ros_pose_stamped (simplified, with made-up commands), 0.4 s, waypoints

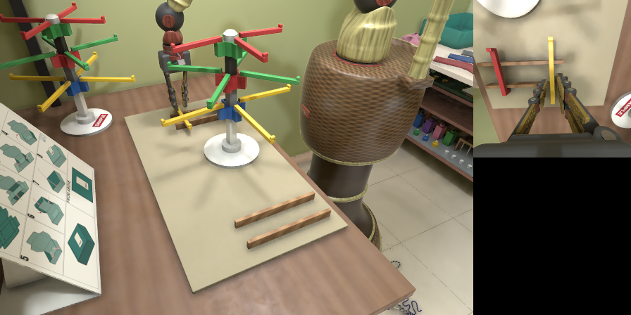R 626 -109 91, 0 0 -100, 98 20 0, 22. Base. Camera 685 897 634, -20 -76 -62, -97 25 0
pose: {position: {x: 0.6261, y: -0.1092, z: 0.0910}, orientation: {x: 0.631, y: 0.776, z: 0.001, w: 0.002}}
gripper: {position: 0.0225}
base: {forward: 0.0000, left: 0.0000, turn_left: 0.000}

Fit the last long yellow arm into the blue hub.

pose: {position: {x: 0.6254, y: -0.1110, z: 0.0719}, orientation: {x: 0.635, y: 0.773, z: 0.001, w: 0.002}}
